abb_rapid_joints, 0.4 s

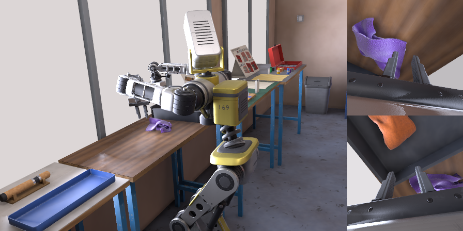R joints 91 51 -85 74 -92 103 -50, 506 -357 114, -9 -6 -99, -95 30 7, 44. L joints 101 -3 -104 65 -69 72 -7, 474 -106 93, -1 -19 -98, 95 31 -7, 30. Torso joints 330. Base. Camera -530 1356 614, 46 -84 -29, -88 -47 -7
T_ROB_R: MoveAbsJ [91.4,50.5,-84.7,73.8,-92.1,102.5,-49.5], vmax, fine, tool0;
T_ROB_R: g_MoveTo 44.3;
T_ROB_L: MoveAbsJ [100.6,-2.9,-103.6,65.4,-69.1,71.9,-6.6], vmax, fine, tool0;
T_ROB_L: g_MoveTo 29.9;
Set_torso [329.7];
Set_base [0.0,0.0,0.0];

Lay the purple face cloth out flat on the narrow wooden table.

T_ROB_R: MoveAbsJ [90.9,43.1,-85.4,70.3,-92.1,104.6,-37.6], vmax, fine, tool0;
T_ROB_R: g_MoveTo 33.3;
T_ROB_L: MoveAbsJ [98.5,-6.1,-104.0,62.0,-69.6,69.9,-3.9], vmax, fine, tool0;
